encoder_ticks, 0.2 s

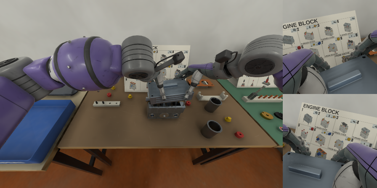R joints 126 73 -91 125 78 -53 64, 489 -168 1002, -4 43 -90, 100 5 -2, 96, tips 16 -12 123, 20 107 123, 4 105 125, -12 105 122. L joints 115 24 -79 119 50 -83 105, 484 -82 1002, 2 -42 -91, -100 -5 0, 96, tips 15 12 123, 21 -104 125, 4 -105 125, -13 -104 122. Torso joints 382. Base. Head 0 45. Camera 183 0 1264, 71 0 -71, 0 -100 0
3479,2875,1017,3473,2932,1446,2773,96,16,-12,123,20,107,123,4,105,125,-12,105,122,3352,2320,1152,3403,2619,1103,3240,96,15,12,123,21,-104,125,4,-105,125,-13,-104,122,382,0,0,2048,2048,2560

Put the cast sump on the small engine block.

3478,2870,1018,3467,2921,1443,2787,88,14,1,126,20,103,125,4,100,126,-12,100,123,3351,2320,1154,3383,2626,1123,3211,86,16,-4,127,21,-98,127,4,-102,126,-12,-103,122,382,0,0,2048,2048,2558
